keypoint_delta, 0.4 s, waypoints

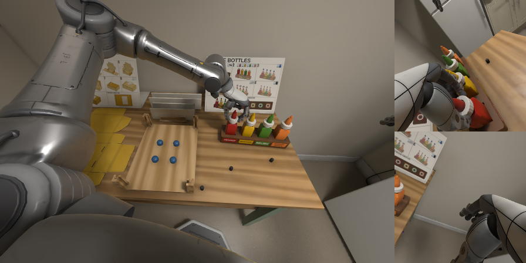R 572 286 234, 0 100 0, 33 0 94, 104, tips 9 -10 133, 25 112 135, 6 113 135, -11 113 131. L 164 401 436, 0 100 0, -100 0 9, 34, tips 14 -23 134, 25 -72 135, 6 -74 135, -11 -45 61. Base. Camera 533, 0 75 66, 100 0 0

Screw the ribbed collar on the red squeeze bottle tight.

R499500501501499500501499500m500500500 L499501501528500525472500475t502479495i499510498m500511496r500498499 B500500500
